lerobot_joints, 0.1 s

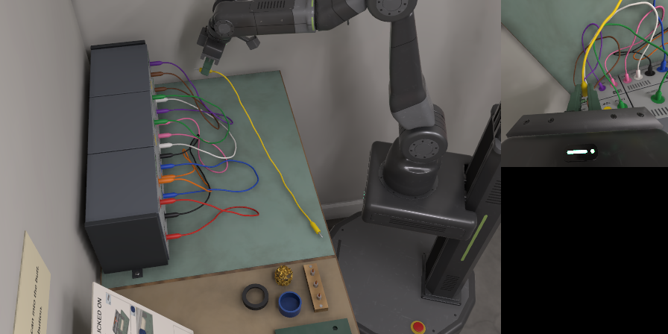R joints -5 27 71 -2 62 4, 640 -21 170, 33 0 -94, -3 100 -1, 10. Torso joints 358. Base. Camera 263 1071 1130, 15 -63 -77, -97 -22 -1
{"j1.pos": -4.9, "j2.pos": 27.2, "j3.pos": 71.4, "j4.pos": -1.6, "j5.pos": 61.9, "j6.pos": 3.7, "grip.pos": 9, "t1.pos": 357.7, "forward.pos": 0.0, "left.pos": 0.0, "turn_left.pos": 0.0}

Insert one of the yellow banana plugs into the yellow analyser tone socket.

{"j1.pos": -5.7, "j2.pos": 32.7, "j3.pos": 63.9, "j4.pos": 1.7, "j5.pos": 63.5, "j6.pos": -5.6, "grip.pos": 0, "t1.pos": 357.7, "forward.pos": 0.1, "left.pos": 0.1, "turn_left.pos": 0.0}
